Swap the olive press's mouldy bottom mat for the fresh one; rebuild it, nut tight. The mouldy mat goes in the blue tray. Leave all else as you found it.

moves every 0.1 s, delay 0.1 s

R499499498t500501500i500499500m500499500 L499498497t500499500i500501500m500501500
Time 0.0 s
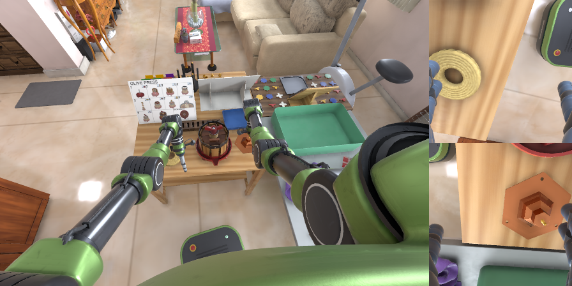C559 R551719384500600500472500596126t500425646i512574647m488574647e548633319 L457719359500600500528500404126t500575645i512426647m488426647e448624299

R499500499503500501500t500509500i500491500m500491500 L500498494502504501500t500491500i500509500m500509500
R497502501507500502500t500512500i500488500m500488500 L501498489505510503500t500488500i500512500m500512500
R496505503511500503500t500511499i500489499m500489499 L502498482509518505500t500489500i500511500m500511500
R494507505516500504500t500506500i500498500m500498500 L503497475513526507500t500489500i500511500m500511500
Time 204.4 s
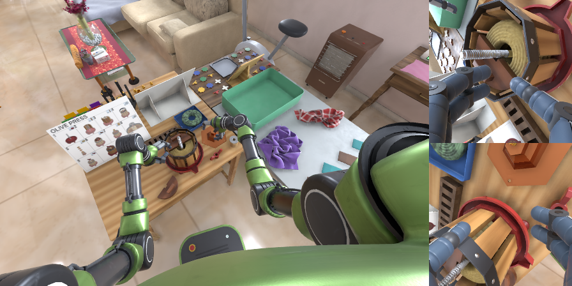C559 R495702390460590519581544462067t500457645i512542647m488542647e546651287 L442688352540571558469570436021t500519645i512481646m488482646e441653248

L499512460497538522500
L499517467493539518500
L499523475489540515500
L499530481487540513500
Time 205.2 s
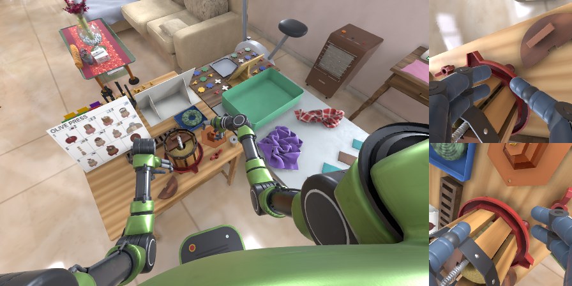C559 R495702390460590519581544462067t500457645i512542647m488542647e546651287 L442705333540592503409540486021t500519645i512481646m488482646e443653247

L502541486486541512500
L502541486486540512500
L502539486487537511500
L501534488488533510500
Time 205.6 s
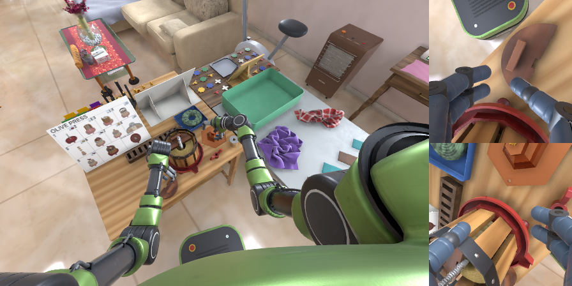C559 R495702390460590519581544462067t500457645i512542647m488542647e546651287 L442719328521594472407528524021t500519645i512481646m488482646e444652253

L501526490491525507500
L501514494495515504500
hold
L500501498
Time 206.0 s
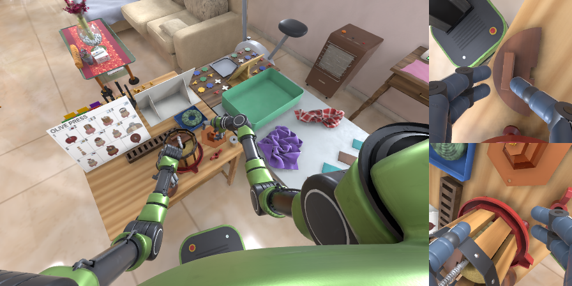C559 R495702390460590519581544462067t500457645i512542647m488542647e546651287 L442727325504591459415525546021t500519645i512481646m488482646e447651256

hold
hold
L500507500503500504500
L501516500505500508500
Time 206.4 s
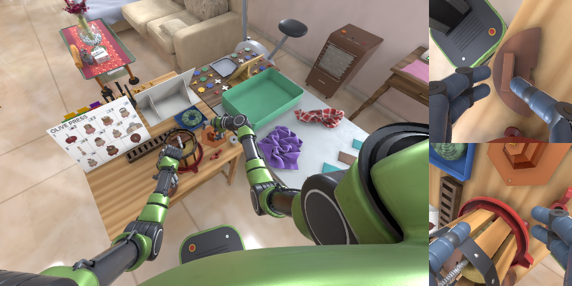C559 R495702390460590519581544462067t500457645i512542647m488542647e546651287 L442727325504591459415524546021t500519645i512481646m488482646e447651256

L501524499506501510500
L501526498505501510500
L500523498
L500518498502500504500t500496500i500504500m500504500
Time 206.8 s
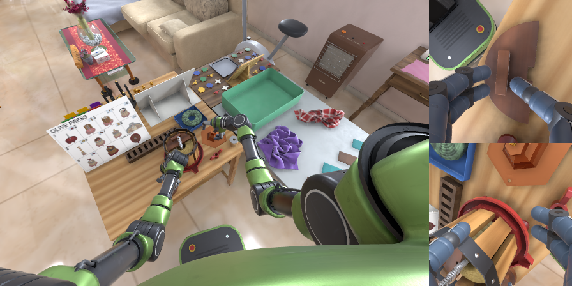C559 R495702390460590519581544462067t500457645i512542647m488542647e546651287 L442735325494593464413513548021t500519645i512481646m488482646e448651256

L499512499t500495500
Lt500495500i500505500m500504500
Lt500495500i500505500m500504500
L500500499t500495500i500499500m500504500
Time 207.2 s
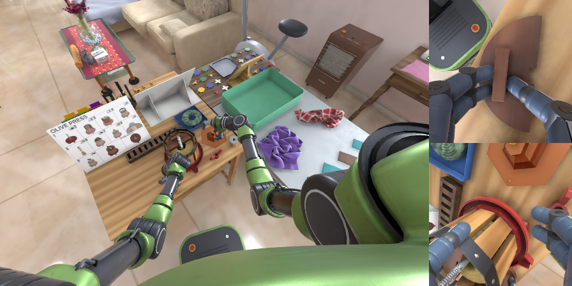C559 R495702390460590519581544462067t500457645i512542647m488542647e546651287 L441739325492593465413510548012t500514646i512485647m488485647e449650258

Lt500499500i500501500m500501500
Lt500492496i500507497m500506497
Lt500484492i500514495m500512495
Lt500480489i500517493m500516493
L500498499
L500494499i500517493
L500487499499500498500t500482491m500516493
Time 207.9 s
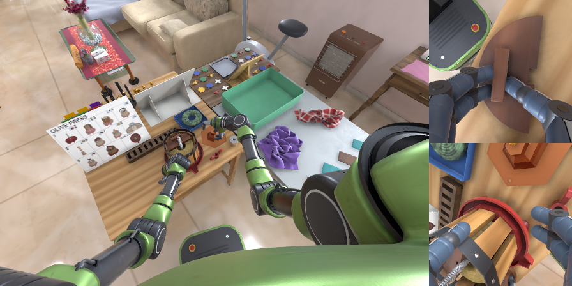C559 R495702390460590519581544462067t500457645i512542647m488542647e546651287 L442739325492593465413510548008t500512644i512486646m488487646e449650257

L499478499498500494500
L499467499496501492500
L499455500495502491500
L499445500496505493500
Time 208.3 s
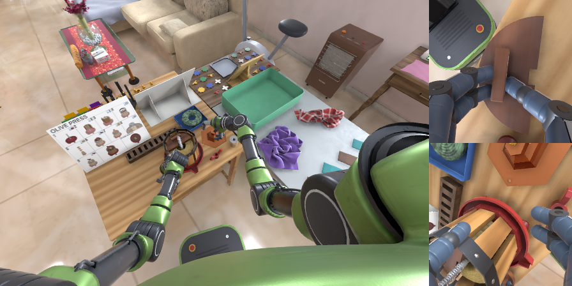C559 R495702390460590519581545462067t500457645i512542647m488542647e546651287 L442731325497593463414517548008t500512644i512486646m488487646e447651255

L500437500497507496500
L500434498498508498500
L500432498499509499500
L502432500499509499500
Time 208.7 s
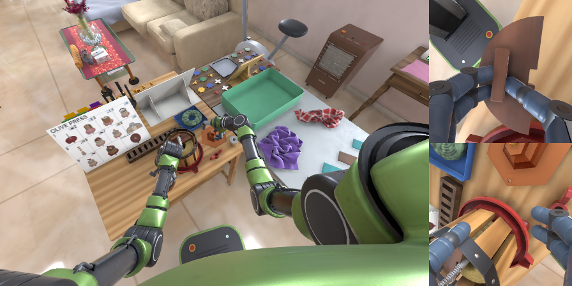C559 R495702390460590519581544462067t500457645i512542647m488542647e546651287 L442714325499592460418522553008t500512644i512486646m488487646e447652252

L504433504499510500500
L510439513499511500500
L518449525499512500500
L526465538499512500500
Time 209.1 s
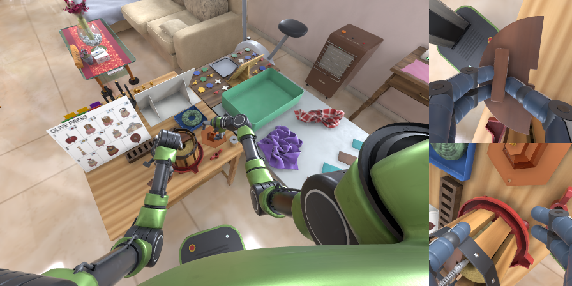C559 R495702390460590519581545462067t500457645i512542647m488542647e546651287 L443692327495592460425523562008t500512644i512486646m488487646e447652254

L532482547499511500500
L536496552499510500500
L537503554500510500500
L537506553500509499500
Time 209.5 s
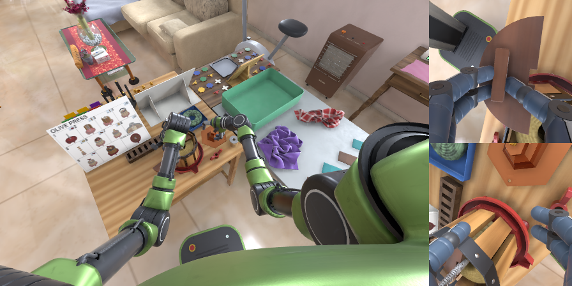C559 R495702390460590519581544462067t500457645i512542647m488542647e546651287 L452684341490591460433524571008t500512644i512486646m488487646e452646268

L535507551501508499500
L527508544501507499500
L514510536
L504509525
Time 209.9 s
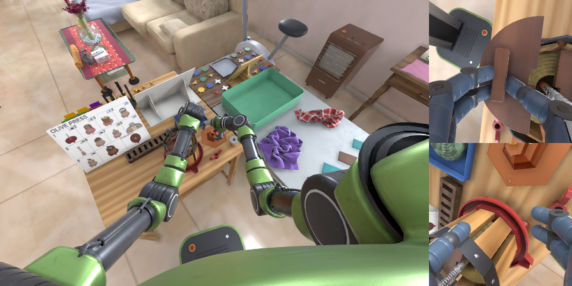C559 R495702389460590519581544462067t500457645i512542647m488542647e546651287 L463686358486591460441525577008t500512644i512486646m488487646e459637283

L499506514501501499500
hold
L498500500
L499499499501500500500
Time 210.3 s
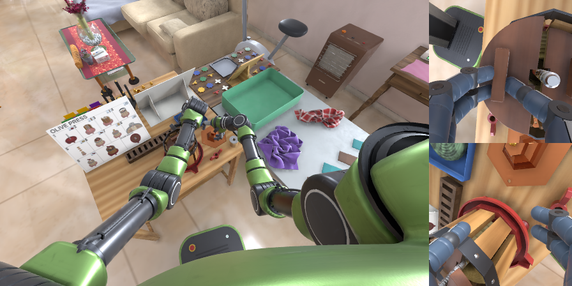C559 R495702389460590519581544462067t500457645i512542647m488542647e546651286 L465689365486591461443525578008t500512644i512486646m488487646e460632289

hold
L499500499
L497505502500500501500
L494511504500499503500
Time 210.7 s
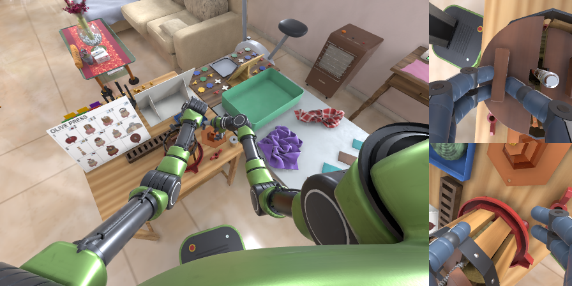C559 R495702389460590519581545462067t500457645i512542647m488542647e546651287 L464689365486591461443524578008t500512644i512486646m488487646e460632289

L495516504503499505500
L497518501506499506500
L499520499507500505500
L499520498507500504500
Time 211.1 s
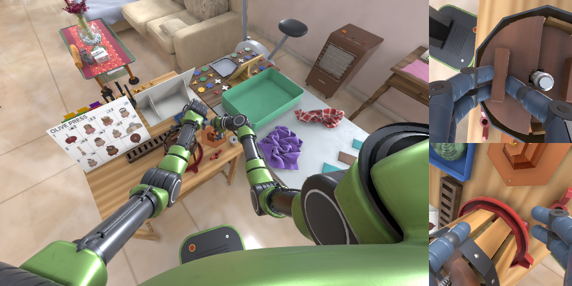C559 R495703389460590519581544462067t500457645i512542647m488542647e546651286 L463695367482592464441519578008t500512644i512486646m488487646e461632289

L499519498
L500516499t500483492i500518492m500517493
L499511499
hold
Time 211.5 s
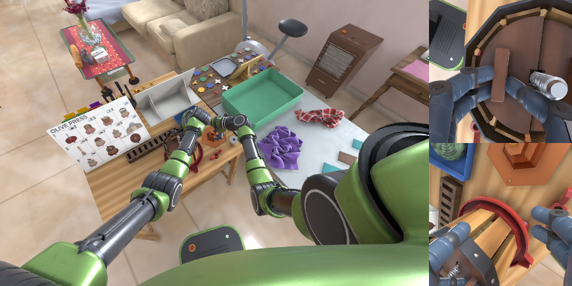C559 R495702389460590519581545462067t500457645i512542647m488542647e546651287 L463700367479593469440513579008t500512644i512486646m488487646e461632288

hold
hold
L500499498
hold
hold
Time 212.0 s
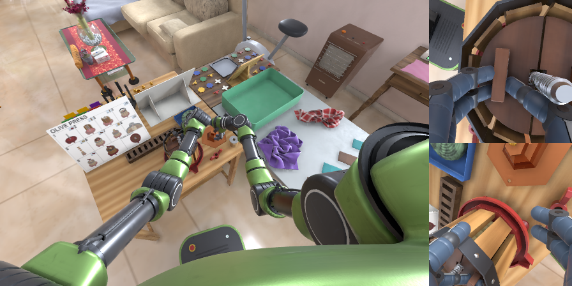C559 R495702389460590519581545462067t500457645i512542647m488542647e546651287 L463702367479593469440513579008t500512644i512486646m488487646e461632288

R510506501497507497500 Lt500487495i500513495m500513495
R521513504494514494500 L499498499t500495498i500505498m500504498
R533521507490523491500 L499492499t500501500i500499500m500499500
R541526509488528489500 L500484498499500500500t500502500i500498500m500498500
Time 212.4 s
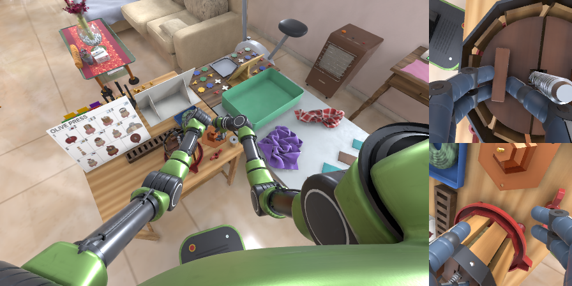C559 R499705390465592519579540453067t500457645i512542647m488542647e546651286 L463702367479593469440513579010t500513645i512486646m488486646e461632288

R547529510486532488500 L502474496496500497500t500503500i500497500m500497500
R549530510486533487500 L504467494493500494500t500499500i500500499m500501500
R550530511486534487500 L499468491493499493500t500505500i500495500m500496500
R549530511487533487500 L492473488496498494500t500514500i500487500m500487500
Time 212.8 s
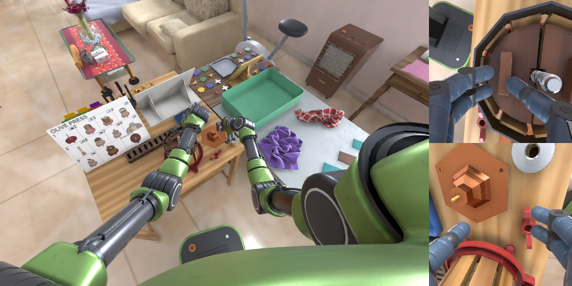C559 R515715394483598512560520423067t500457645i512542647m488542647e546651288 L464694366482592465441519578013t500515645i512484646m488485646e461632288

R544526511488530488500 L476483482503494495500t500522500i500479500m500478500
R536521509490525490500 L461491475511491497500t500526500i500474500m500474500
R523513505494517493500 L448498468516489498500t500536500i500473500m500472500
L445503464519488499500t500539498i500473500m500473500
